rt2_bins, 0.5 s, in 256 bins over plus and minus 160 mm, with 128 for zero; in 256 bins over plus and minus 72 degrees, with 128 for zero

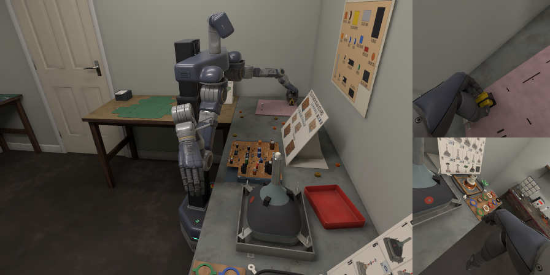R 131 -600 923, 0 0 -100, 50 -86 0, 96, tips 15 -12 123, 21 106 124, 4 106 125, -13 107 122, -28 104 102. L 430 701 785, 0 0 -100, -100 -5 0, 18, tips 15 -24 124, 15 -70 125, 6 -44 74, -10 -40 66, -21 -39 59. Base. Camera 402 -1232 1443, -30 84 -46, 95 31 -6

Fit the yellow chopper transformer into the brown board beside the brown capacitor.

0 128 128 128 128 128 128 0 128 128 128 128 128 128 128 128 128 128 128 128 128 128 128 128 128 137 128 128 128 254 130 113 124 130 143 124 128 128 126 128 128 126 128 128 126 128 128 128
